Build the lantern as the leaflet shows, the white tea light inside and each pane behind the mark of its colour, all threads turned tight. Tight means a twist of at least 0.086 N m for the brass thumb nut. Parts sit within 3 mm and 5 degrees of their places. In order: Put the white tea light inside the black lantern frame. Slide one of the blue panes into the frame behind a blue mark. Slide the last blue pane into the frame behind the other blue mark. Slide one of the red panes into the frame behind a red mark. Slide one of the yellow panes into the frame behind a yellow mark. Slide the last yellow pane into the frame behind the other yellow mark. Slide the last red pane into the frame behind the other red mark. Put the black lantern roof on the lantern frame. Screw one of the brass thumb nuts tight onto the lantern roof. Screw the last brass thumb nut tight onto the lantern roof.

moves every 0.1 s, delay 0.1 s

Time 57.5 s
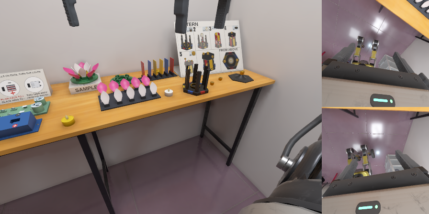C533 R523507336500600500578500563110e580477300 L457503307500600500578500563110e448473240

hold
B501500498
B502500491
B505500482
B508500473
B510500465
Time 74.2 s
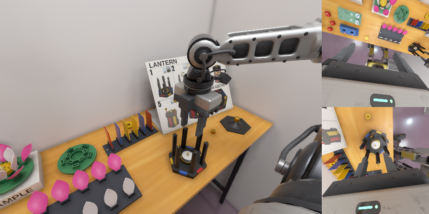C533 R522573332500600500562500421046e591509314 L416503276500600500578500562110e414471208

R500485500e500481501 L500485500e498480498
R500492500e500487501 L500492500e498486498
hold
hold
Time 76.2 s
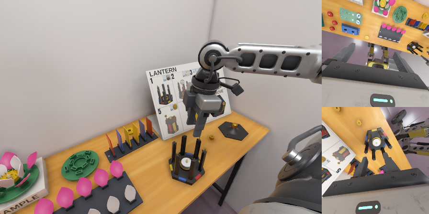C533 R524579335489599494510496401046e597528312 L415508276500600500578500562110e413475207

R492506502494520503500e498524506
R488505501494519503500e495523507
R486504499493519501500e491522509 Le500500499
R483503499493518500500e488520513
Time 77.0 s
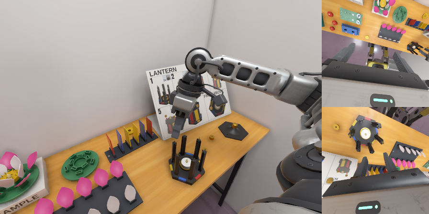C533 R510582335481597485457478413046e587544321 L415507276500600500578500562110e413475207

R479496499498513495500e478502516
R480495499499513495500e477499515
R481494500500512495500e477496514
R483493500501511494500e478493513
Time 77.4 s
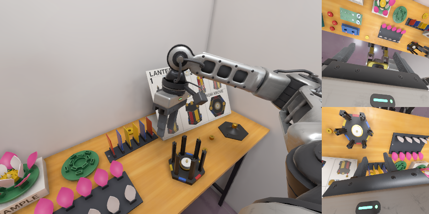C533 R501580335486598486439480423046e577544328 L415508276500600500578500562110e413475207

R485492501502511494500e478490512
R487492502504510494500e480489510
R489492502504509495500e482490508
R491492502504508495500e484487507
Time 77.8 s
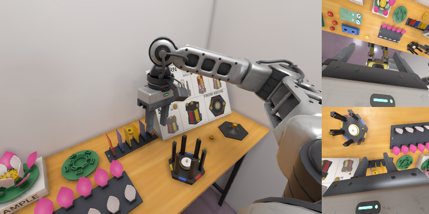C533 R495577336493599492427490433046e569539333 L415507276500600500578500562110e413474207

R493493502504507496500e487487506
R494493502504506497500e490490503
R496494502503505497500e490493503
R497496502503504498500e492494502
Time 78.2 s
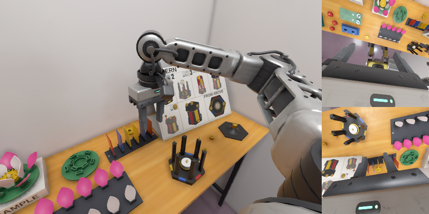C533 R493574337499600498420498440046e564535335 L416508276500600500578500562110e413475207

R498498502502503499500e495496501
hold
R500499500
hold
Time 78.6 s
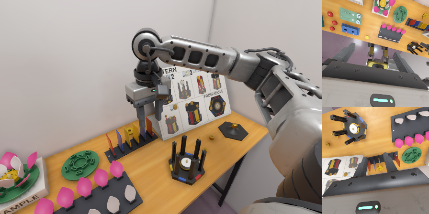C533 R492573337500600500419500442046e563534335 L415508276500600500578500562110e413475207

hold
hold
R494503503500500500473
R486506506
R476511510
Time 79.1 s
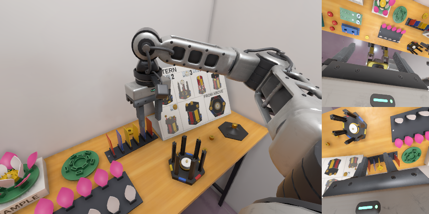C533 R491574338500600500419500442028e560535336 L415508276500600500578500562110e413475207

R468515514
R462517517
R459518518
R460519518501500500500
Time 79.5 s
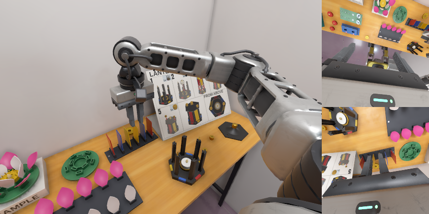C533 R476580344500600499419500442019e545537338 L415508276500600500578500562110e413475207

R463519516
R472519512
R483520508
R492517504
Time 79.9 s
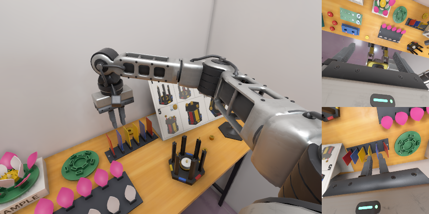C533 R462589351501600500419500442019e532540338 L415508276500600500578500562110e413475207

R497512502
R499506501
R500502500
hold
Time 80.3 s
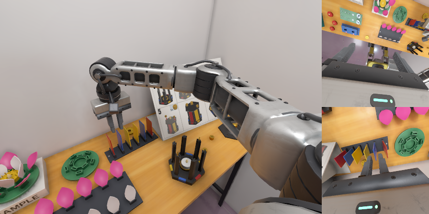C533 R461593351500600500419500442019e532542337 L415508276500600500578500562110e413475207

hold
hold
R500506500
R500512501
R500516501e498503500
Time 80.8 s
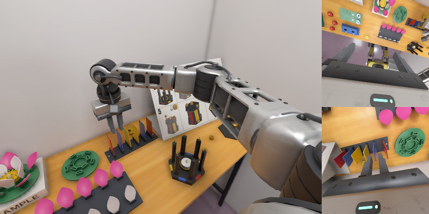C533 R461596352500600500419500442019e532543337 L415508276500600500578500562110e413475207

R499517500
R499514500
R500511500
hold
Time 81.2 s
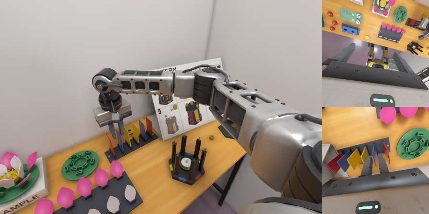C533 R461602352500600500419500442019e532544337 L415508276500600500578500562110e413475207

R500501500
hold
hold
R500500500500500500482
hold
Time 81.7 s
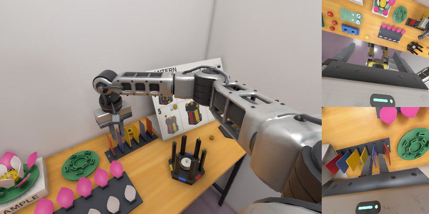C533 R461602352500600500419500442016e532545337 L415508276500600500578500562110e413475207

hold
hold
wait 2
R500493500499500500500
R500484500
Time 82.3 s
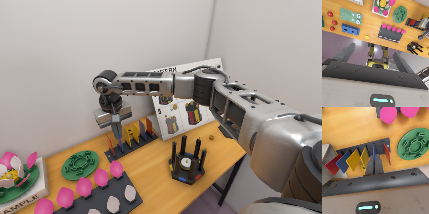C533 R461601352500600500419500442002e531544337 L415508276500600500578500562110e413475207

R500473500
R501465499
R503457500
R507453499500499500500
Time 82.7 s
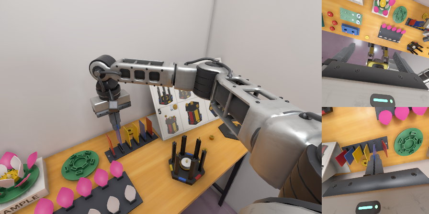C533 R461587351500600500419500442002e532538338 L415508276500600500578500562110e413475207

R518457498500496499500
R530465496500492499500
R541478495499490500500
R547489494499488500500
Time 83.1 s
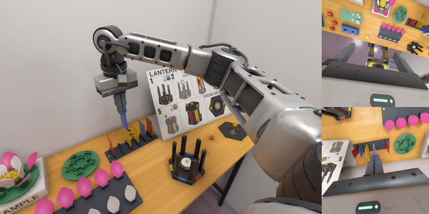C533 R471572350500600500424500435002e538533338 L415508276500600500578500562110e414475207

R550496493500487500500
R550499493500487500500
R550500493499487499500
R550501493499487499500
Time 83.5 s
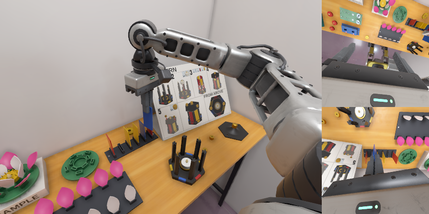C533 R492570347500600500437500422002e559533336 L415508276500600500578500562110e413475207

R550501493500488499500
R550500493500488500500
R546500493500489500500
R540501494500490499500
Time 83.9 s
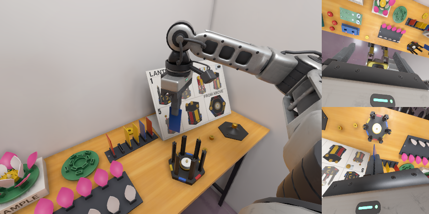C533 R514570344500600500453500412002e579534327 L415508276500600500578500562110e413475207

R531505496499492499500
R522508498499495500500
R511510499500497500500
R503510500
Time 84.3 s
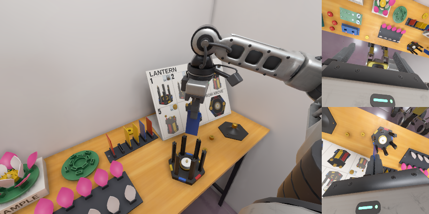C533 R527573342500600500463500407002e592535318 L415508276500600500578500562110e413475207

R500506500
hold
R500500500
hold
hold
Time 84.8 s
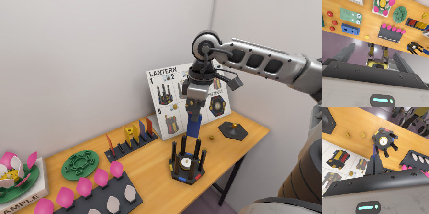C533 R527575342500600500463500407002e592535317 L415508276500600500578500562110e413475207

R500502500500501500500
R500503500
R500504500
R500503500
R500503500
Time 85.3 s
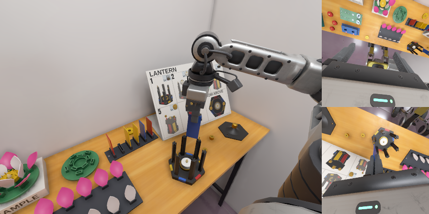C533 R527576342500600500462500407002e593535317 L415508276500600500578500562110e413475207

R500503500
R500502500
hold
hold
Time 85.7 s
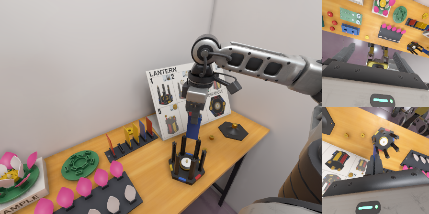C533 R527577342500600500462500407002e593535317 L415508276500600500578500562110e413475207

R500506500
R500513500
R500522500
R500529500
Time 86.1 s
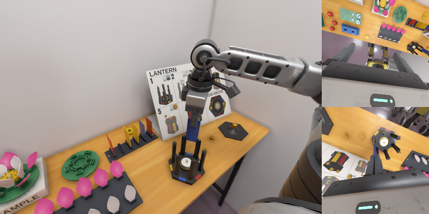C533 R527583342501600500462500407002e593536317 L415508276500600500578500562110e413475207

R500531500
R500530500
R500526500
R500520500
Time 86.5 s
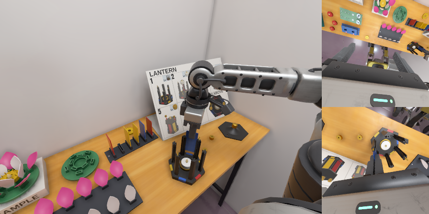C533 R527596342501600500462500407002e594537316 L415508276500600500578500562110e413475207

R500514500
R500509500
R500504500
hold
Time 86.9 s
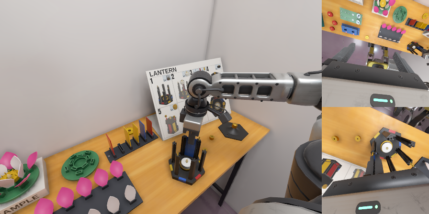C533 R527600342500600500462500407002e593538316 L415508276500600500578500562110e413475207

R500500500
hold
R500500500500500500516
hold
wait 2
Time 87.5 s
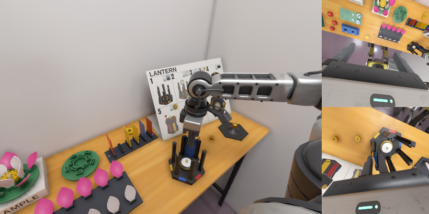C533 R527600342500600500462500407018e593538316 L415508276500600500578500562110e413475207

hold
hold
R500493500
R499485500
R494475503500502500500
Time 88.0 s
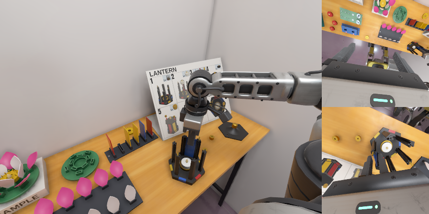C533 R526597342500600500462500407018e594537316 L415508276500600500578500562110e413475207

R487471507500504500500
R473479514500509500500e476499520 Le500500501
R462490520500514500500
R457496523500516500500
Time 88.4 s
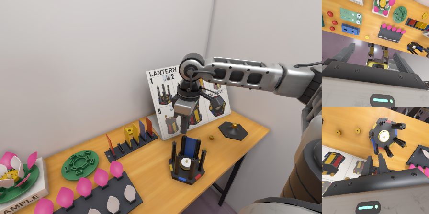C533 R518588346500600500453500412018e588537321 L415508276500600500578500562110e413475207

R457499523500515500500
R457499523501515500500
R456500523501516500500
R456500523501516500500
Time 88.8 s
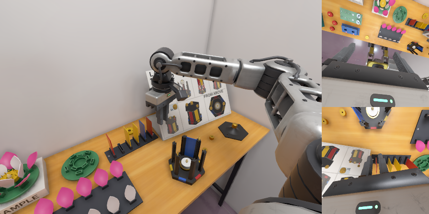C533 R497588358501600500431500427018e564539334 L415508276500600500578500562110e413475207

R459503522500515501500
R467513518500512501500
R477524513501508500500
R488529507501504500500
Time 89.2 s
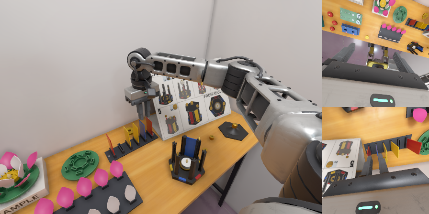C533 R482593366501600499419500441018e548541338 L415508276500600500578500562110e413475207

R496527503e496506500
R500520501e502504499
R501512500
R501507500
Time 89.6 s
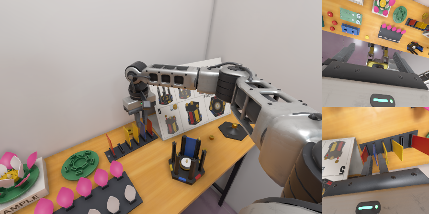C533 R481602366500600500419500442018e547544337 L415508276500600500578500562110e413475207

R500502500
hold
hold
R500500500500500500482
hold
